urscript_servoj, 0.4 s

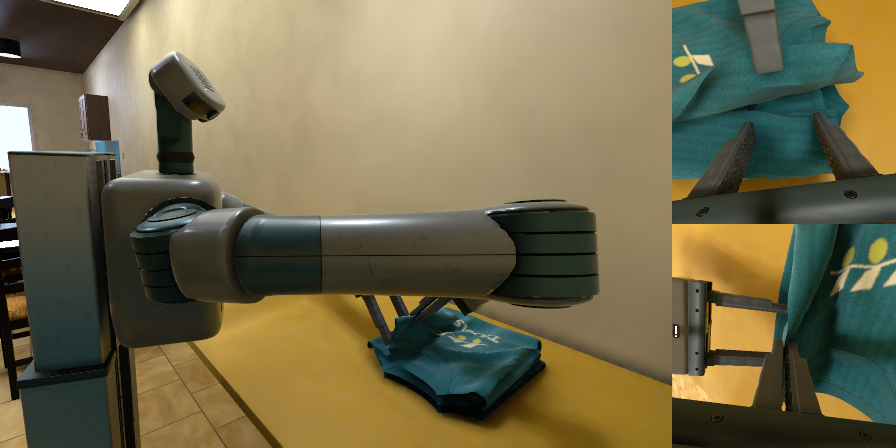R joints 100 40 -108 99 -46 58 20, 564 -77 935, -24 60 -77, 29 -71 -64, 4. L joints 67 33 -76 122 -117 65 18, 544 -32 868, 23 -57 -79, -93 -37 0, 71. Torso joints 639. Base. Camera 109 -759 1293, 33 93 -18, 94 -33 3
servoj([1.7491, 0.6963, -1.8872, 1.7289, -0.8040, 1.0086, 0.3513]) # right
rq_move(246) # right
servoj([1.1771, 0.5717, -1.3230, 2.1273, -2.0445, 1.1267, 0.3205]) # left
rq_move(114) # left
set_torso([0.639])
set_base([0.000, 0.000, 0.0000])

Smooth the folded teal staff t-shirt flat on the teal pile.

rq_move(243) # right
servoj([1.1689, 0.5679, -1.3266, 2.1211, -2.0542, 1.1219, 0.3180]) # left
set_base([0.000, 0.000, -0.0001])
